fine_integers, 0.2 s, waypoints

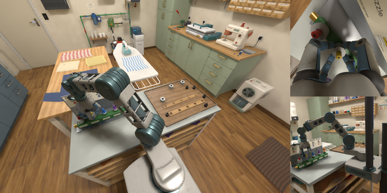R 540 303 100, -1 0 -100, 10 -100 0, 41, tips 0 -30 157, 30 0 157, 0 30 157, -30 0 157. Base. Head -23 46. Camera 14 132 703, 64 -27 -72, -39 -92 0
53982,30282,9983,31370,1547,-80,4149,0,-3014,15667,3033,0,15660,0,3034,15711,-2976,0,15708,0,0,0,-4005,7991

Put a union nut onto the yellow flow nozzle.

54080,30254,9970,30488,7502,-78,4500,0,-3207,15674,3133,0,15660,0,3201,15704,-3157,0,15705,6,0,-3,-3999,7989
